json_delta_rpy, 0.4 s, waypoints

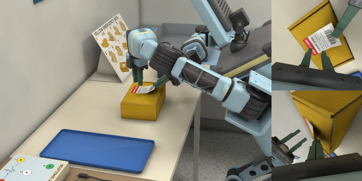R 490 -27 954, 67 61 -41, -50 -3 -86, 0. L 569 -4 977, 0 -4 -100, -75 67 -2, 30. Base. Camera 85 1540 1690, 28 -86 -42, -96 -29 -4

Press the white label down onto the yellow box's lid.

{"right": {"position": {"x": -2.8, "y": 0.0, "z": -9.0}, "rotation": {"roll": 0.0, "pitch": 0.0, "yaw": 0.1}, "grip": 0.11}, "left": {"position": {"x": -0.7, "y": -12.8, "z": -42.2}, "rotation": {"roll": 1.4, "pitch": 0.0, "yaw": -0.4}}, "base": {"forward": 0.0, "left": -0.1, "turn_left": 0.0}}
